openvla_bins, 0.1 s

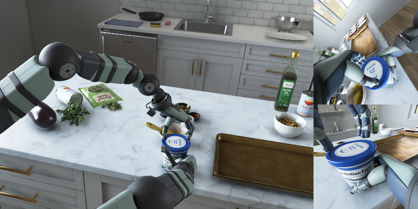R 67 195 998, -44 14 88, 86 -20 47, 74, tips 12 -7 104, 17 82 106, 3 77 105, -10 75 102. L 66 105 956, -4 92 40, -100 0 -9, 62, tips 13 -1 104, 17 -76 105, 3 -76 105, -10 -77 102. Camera 673, 4 -88 -47

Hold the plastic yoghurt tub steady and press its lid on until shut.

128 128 128 128 128 128 190 128 128 128 128 128 128 128 128 128 128 128 128 128 128 128 128 128 128 188 128 127 128 128 128 128 128 128 128 128 128 128
